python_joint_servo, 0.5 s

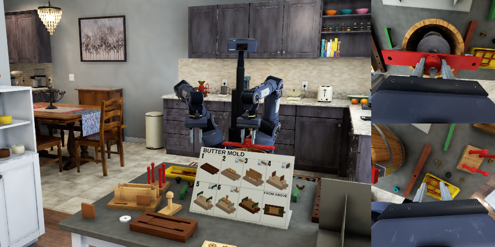R joints 4 39 31 68 -37 86 4, 553 -160 250, 0 1 -100, 40 -92 -1, 34. L joints -22 39 -6 65 -15 82 11, 552 109 261, 0 0 -100, -16 -99 0, 40. Torso joints 481. Base. Camera 2261 248 669, -95 -26 -18, -26 97 0
right.servo_j([0.070, 0.685, 0.536, 1.185, -0.648, 1.509, 0.066])
right.gripper.move(0.034)
left.servo_j([-0.383, 0.683, -0.100, 1.131, -0.270, 1.439, 0.193])
left.gripper.move(0.040)
torso.move(0.481)
base.move(0.000, 0.000, 0.000)

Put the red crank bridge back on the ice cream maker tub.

right.servo_j([0.071, 0.685, 0.536, 1.186, -0.648, 1.509, 0.066])
left.servo_j([-0.377, 0.687, -0.101, 1.161, -0.271, 1.405, 0.195])
left.gripper.move(0.024)
